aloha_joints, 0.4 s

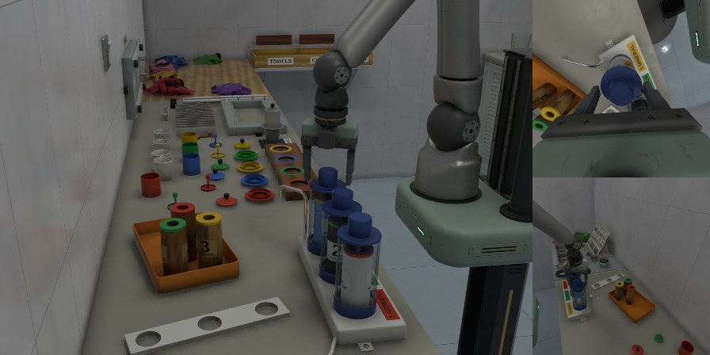R joints -21 1 -4 134 0 45 130, 351 92 205, 0 0 -100, -92 40 0, 77. Torso joints 579. Base. Camera 635 1209 660, -12 -92 -37, -99 13 0
[-0.361, 0.021, -0.074, 2.344, 0.000, 0.779, 2.269, 0.70, 0.579, 0.000, 0.000, 0.000]

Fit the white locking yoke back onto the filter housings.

[-0.364, -0.035, -0.067, 2.276, -0.005, 0.903, 2.248, 0.70, 0.579, 0.000, 0.000, 0.000]
